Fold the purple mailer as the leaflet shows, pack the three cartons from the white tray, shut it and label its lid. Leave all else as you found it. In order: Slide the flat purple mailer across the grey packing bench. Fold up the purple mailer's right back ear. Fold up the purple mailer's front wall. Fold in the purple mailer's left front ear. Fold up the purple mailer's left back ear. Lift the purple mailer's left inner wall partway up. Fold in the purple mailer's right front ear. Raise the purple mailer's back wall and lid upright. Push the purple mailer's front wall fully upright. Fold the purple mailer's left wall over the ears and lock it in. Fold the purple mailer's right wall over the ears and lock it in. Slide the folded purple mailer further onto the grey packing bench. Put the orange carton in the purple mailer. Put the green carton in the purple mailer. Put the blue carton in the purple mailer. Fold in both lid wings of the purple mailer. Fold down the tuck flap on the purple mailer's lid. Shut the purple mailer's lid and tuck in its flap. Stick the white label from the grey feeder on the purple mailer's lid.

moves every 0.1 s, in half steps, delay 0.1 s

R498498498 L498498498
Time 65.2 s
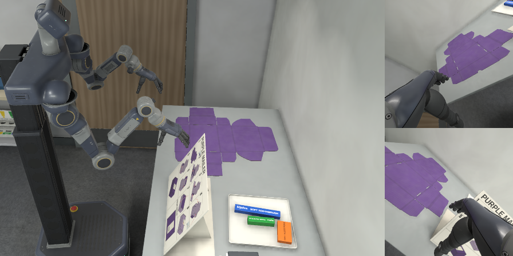C536 R486753565500600500599500511096t515488623i521606624m504606625r487607622l472604602e411759546 L452745660500600500401500489096t515512623i521394624m504394625r487393622l472396602e375745685

B500503499
B499511497
R498500502 B498523494
B497534491
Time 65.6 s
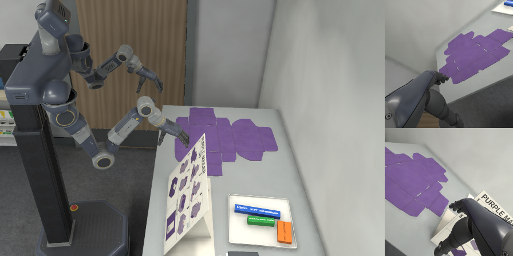C536 R486753566500600500599500511096t515488623i521606624m504606625r487607622l472604602e411758548 L452744661500600500401500489096t515512623i521394624m504394625r487393622l472396602e375745687

B497542489
B497549487
B497555485
B496558484
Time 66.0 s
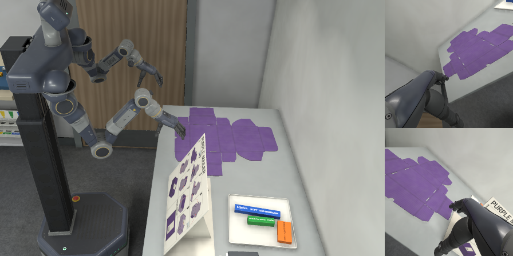C536 R481753582500600500600500507096t515488623i521606624m504606625r487607622l472604602e406759563 L451745678500600500400500493096t515512623i521394624m504394625r487393622l472396602e375745704

B496559484
B496558484
B496554485
B497549487
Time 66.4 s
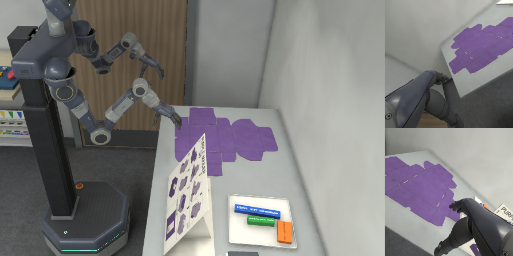C536 R477753602500600500600500502096t515488623i521606624m504606625r487607622l472604602e401758587 L451745700500600500400500498096t515512623i521394624m504394625r487393622l472396602e377745729

B497542489
L499498494 B498533491
B498523493
B499512496
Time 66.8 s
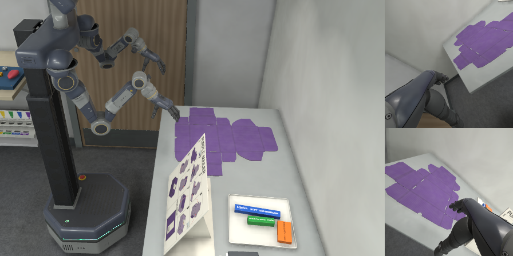C536 R475753615500600499600500499096t515488623i521606624m504606625r487607622l472604602e398759604 L452745714500600500400500501096t515512623i521394624m504394625r487393622l472396602e379745747

hold
hold
hold
hold
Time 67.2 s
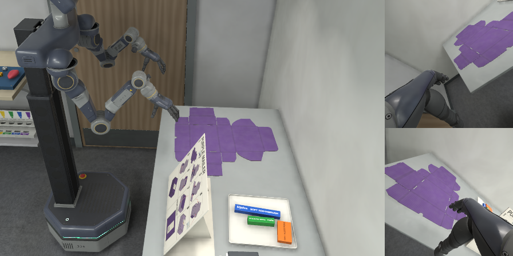C536 R474753615500600500600500498096t515488623i521606624m504606625r487607622l472604602e397759607 L453744714500600500400500502096t515512623i521394624m504394625r487393622l472396602e380745750

hold
hold
hold
hold
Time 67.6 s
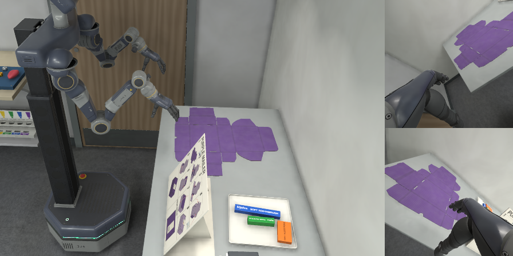C536 R474753616500600500600500498096t515488623i521606624m504606625r487607622l472604602e397759607 L452745715500600500400500502096t515512623i521394624m504394625r487393622l472396602e379745750

hold
hold
L504500500502502500500
L514500503502504500500
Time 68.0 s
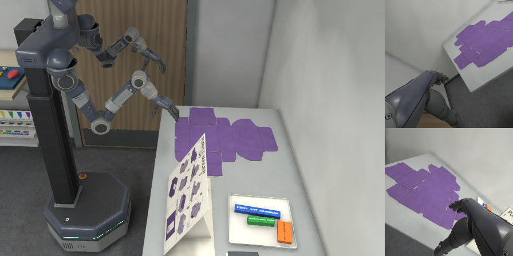C536 R474753616500600500600500498096t515488623i521606624m504606625r487607622l472604602e397758607 L453745715500600500400500502096t515512623i521394624m504394625r487393622l472396602e379745750

L524500506504506500500
L533500507506508503500e530488505
L546500506508512503500e540486504
L556498507508514501500e544482506
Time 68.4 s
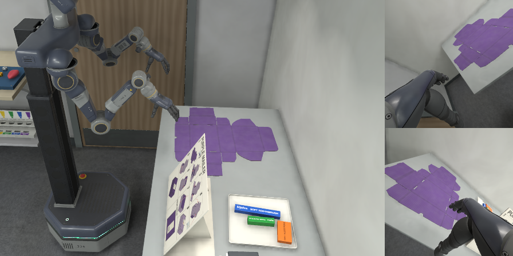C536 R474753616500600500600500498096t515488623i521606624m504606625r487607622l472604602e397758607 L459745717498600503400498507096t515512623i521394624m504394625r487393622l472396602e384743751

L564494506508516499500e550476505
L572492503510518499500e558474501
L580488499510520499500e565470496
L589482494510522497500e569468490
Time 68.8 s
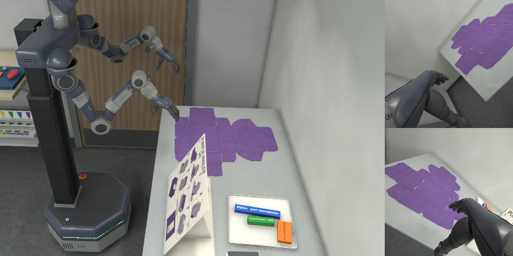C536 R474753616500600500600500498096t515488623i521606624m504606625r487607622l472604602e397759607 L475744718498599511402496520096t515512623i521394624m504394625r487393622l472396602e395738752

L593476489509524495500e572464483
L594472479507524495500e575462475
L595468469507524493500e575460467
L596464461507524491500e574460459
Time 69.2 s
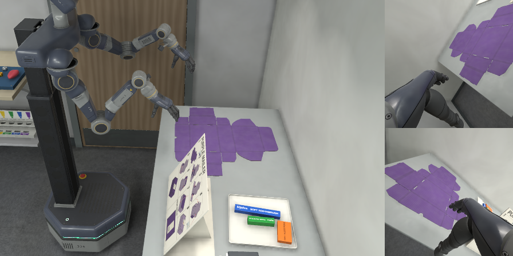C536 R474753616500600500600500498096t515488623i521606624m504606625r487607622l472604602e397758607 L497739715503599516407497538096t515512623i521394624m504394625r487393622l472396602e411729749

L593460450505524490500e573458453
L586458440503526490500e567458446
L579458433501526490500e562458441
L571458428499524490500e554460437
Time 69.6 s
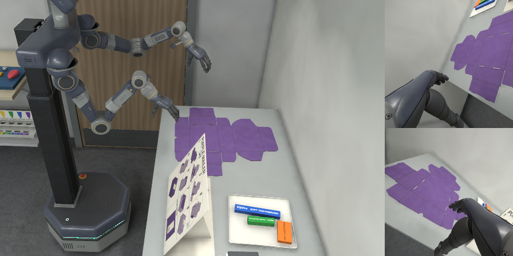C536 R474753616500600500600500498096t515488623i521606624m504606625r487607622l472604602e397759607 L518730704512598518416501555096t515512623i521394624m504394625r487393622l472396602e427720739

L561460423499522490500e546460436
L549464422499522490500e538464437
L541468424497520490500e532468439
L533472427497518492500e525470442
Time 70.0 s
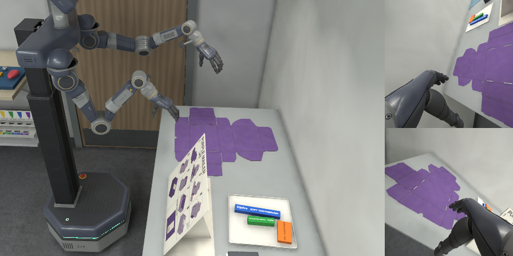C536 R474753616500600500600500498096t515488623i521606624m504606625r487607622l472604602e397758607 L533722685522597513429507570096t515512623i521394624m504394625r487393622l472396602e440709721

L524478432497516494500
L516482441498514496500
L510484453498510496500
L505488464498508496500
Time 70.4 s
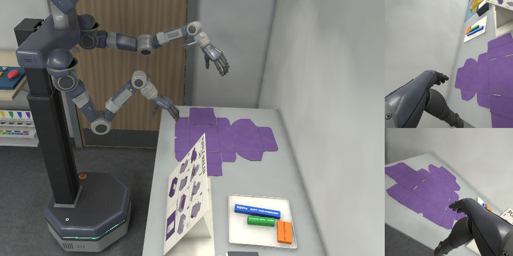C536 R474753616500600500600500498096t515488623i521606624m504606625r487607622l472604602e397759607 L537718673526596509436510576096t515512623i521394624m504394625r487393622l472396602e443704713

L502494478498506498500
L499496490
hold
L496498500
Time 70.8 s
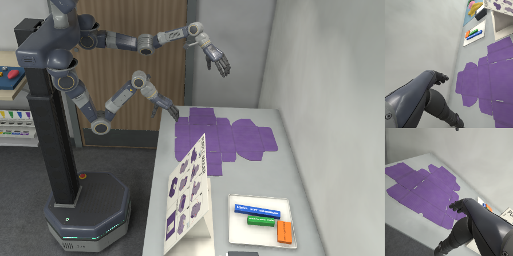C536 R474753616500600500600500498096t515488623i521606624m504606625r487607622l472604602e397759607 L538717669527596507439512578096t515512623i521394624m504394625r487393622l472396602e444702710

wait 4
L494498499
hold
L496498502
hold
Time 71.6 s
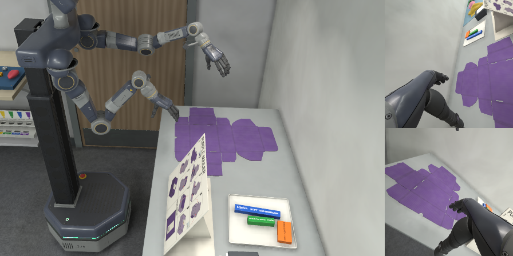C536 R474753616500600500600500498096t515488623i521606624m504606625r487607622l472604602e397759607 L538717669528596507439512578096t515512623i521394624m504394625r487393622l472396602e444702710

hold
hold
R504496504500498498500
R514490517500490496500
R531482533503482494500e530488497
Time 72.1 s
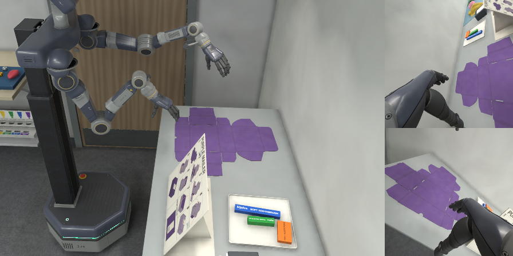C536 R475753616500600500600500499096t515488623i521606624m504606625r487607622l472604602e397758607 L538717669527596507439512578096t515512623i521394624m504394625r487393622l472396602e444702710

R548472547503474490500e545480492
R561460556503466486500e555472489
R569452561501462484500e564464484
R575446561500458482500e571456474
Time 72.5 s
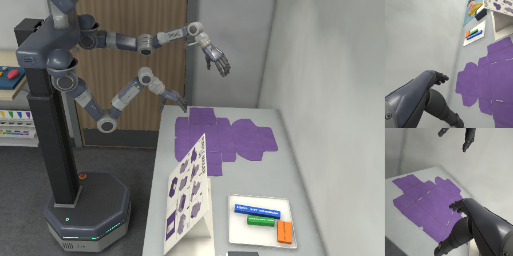C536 R485747626507600502598493518096t515488623i521606624m504606625r487607622l472604602e406754606 L538717669527596507439512578096t515512623i521394624m504394625r487393622l472396602e444702710

R579442556500458480500e574446465
R580440542498460480500e573438453
R580444522494464481500e570430442
R581450497494470483500e562424434
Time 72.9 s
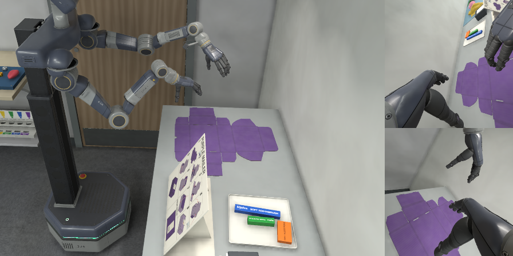C536 R504735639519598504586481548096t515488623i521606624m504606625r487607622l472604602e422743598 L538717669528596507439512578096t515512623i521394624m504394625r487393622l472396602e444702710

R579454471493478485500e553420429
R577460445493488487500e541420426
R576464423493496489500e531418427
R569466406493502491500e519420429
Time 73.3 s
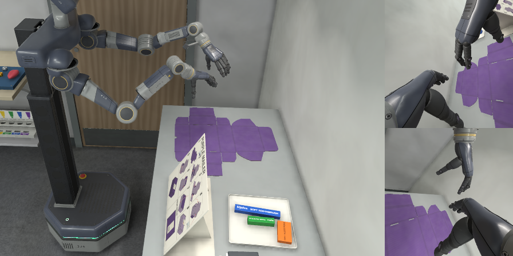C536 R522725633528596502574477563096t515488623i521606624m504606625r487607622l472604602e434725583 L538717669527596507439512578096t515512623i521394624m504394625r487393622l472396602e444702710

R558466397493506491500e510428437
R548468398495508491500e503438448
R536472411497510492500e500450460
R524478432497508494500e498464474
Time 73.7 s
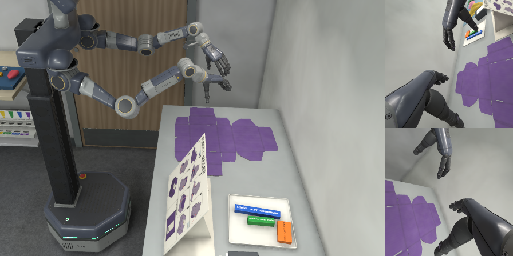C536 R536718612534594495575477562096t515488623i521606624m504606625r487607622l472604602e437709569 L538717669527596507439512578096t515512623i521394624m504394625r487393622l472396602e444702710

R512486459498506496500e499476484
R501492484e502490496
hold
hold
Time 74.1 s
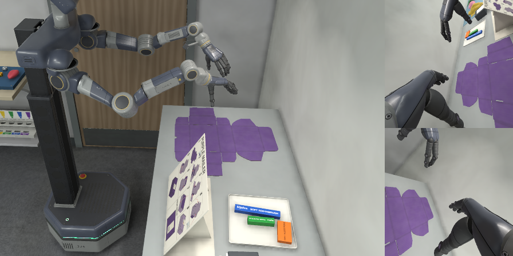C536 R540715601536593493577475559096t515488623i521606624m504606625r487607622l472604602e436704564 L538717668527596507439512578096t515512623i521394624m504394625r487393622l472396602e444702710

R498498502
hold
R496502502 L496502500
R496512502e504510504 L496510500e501514492
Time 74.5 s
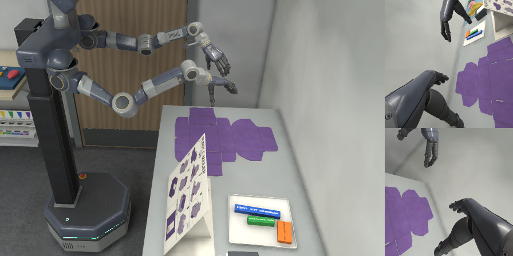C536 R541715601536593493577475559096t515488623i521606624m504606625r487607622l472604602e436704564 L538717669527596507439512578096t515512623i521394624m504394625r487393622l472396602e444702710

R496522500e503522506 L496522502e501524492
R498532500e503530506 L496534500e500530496
R498540502e502536504 L498540500e500536498
R496550502e502544504 L498550502e500544496
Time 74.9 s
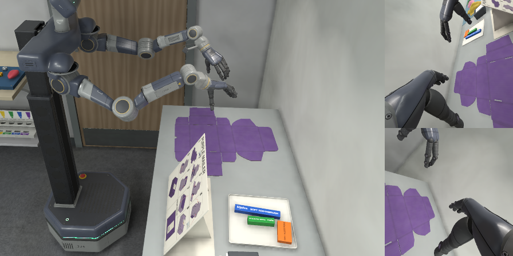C536 R540721601536593493577475559096t515488623i521606624m504606625r487607622l472604602e436709564 L538723668528596507439512578096t515512623i521394624m504394625r487393622l472396602e444707710

R496542502e502540504 L498542502e500540496
R498536500e503536506 L496536500e500536496
R498534500e503536506 L496534500e500536496
R496538502e503538506 L496538502e500538496
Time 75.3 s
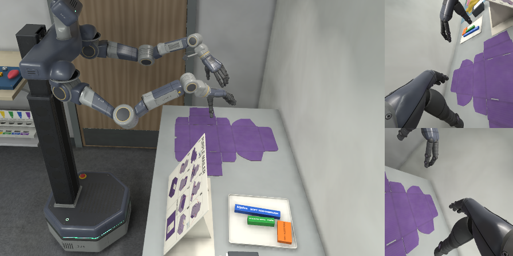C536 R541731601536593493577475559096t515488623i521606624m504606625r487607622l472604602e436718564 L538733668528596507439512578096t515512623i521394624m504394625r487393622l472396602e444717710

R496536502e504536504 L496536502e500536498
R496538500e504536504 L496538502e500536498
R498536500e504536504 L498536502e500534496
R498538500e503536506 L498538500e500536496
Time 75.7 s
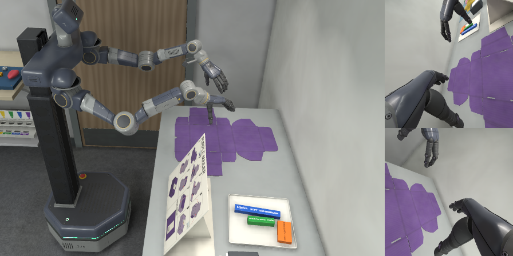C536 R540740601536593493577475559096t515488623i521606624m504606625r487607622l472604602e436727564 L538742669527596507439512578096t515512623i521394624m504394625r487393622l472396602e443726710

R496534502e503534506 L496534500e502534496
R496534502e504534504 L496534500e500534496
R496534500e504534504 L498534502e502534496
R498536500e504536504 L498536502e502536496
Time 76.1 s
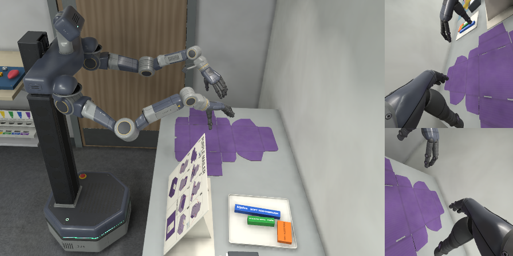C536 R540748601536593493577475559096t515488623i521606624m504606625r487607622l472604602e436736564 L538750669528596507439512578096t515512623i521394624m504394625r487393622l472396602e443734710

R498540500e503540506 L496540500e500540498
R498542502e503540506 L496542500e500540498
R496540502e502538504 L498540502e500538498
R496536502e504536504 L498536502e500536496
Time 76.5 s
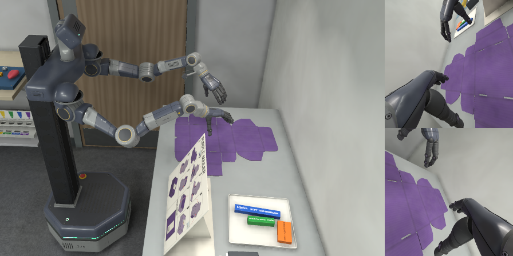C536 R540758601536593493577475559096t515488623i521606624m504606625r487607622l472604602e436745564 L538759668528596507439512578096t515512623i521394624m504394625r487393622l472396602e444743710

R498536500e504536504 L496536500e500536496
R498536500e503536506 L496536500e500536496
R498530502e503532506 L498532500e502532496
R496522502e506526505 L498522500e502524496
